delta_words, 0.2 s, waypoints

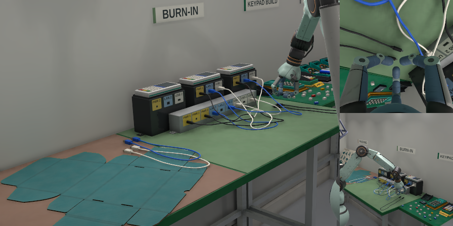R 444 487 1888, -29 94 18, -79 -34 51, 16, tips 0 -16 133, 14 8 133, -14 8 133. Base. Camera 1338, -2 27 96, 100 6 0

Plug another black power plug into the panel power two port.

R down 8 tipaway 0i500500500m500500500 B500500500
